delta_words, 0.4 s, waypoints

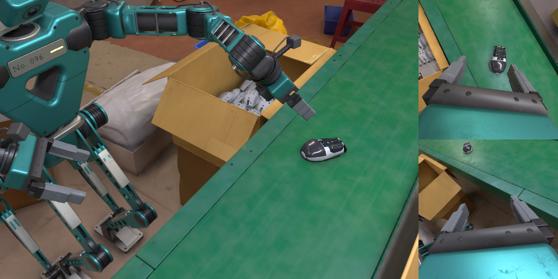R -254 543 509, 83 54 16, 15 6 -99, 94. L 213 542 753, 65 74 20, 31 0 -95, 94. Camera 1434, 0 66 75, 100 0 0

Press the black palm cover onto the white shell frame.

done
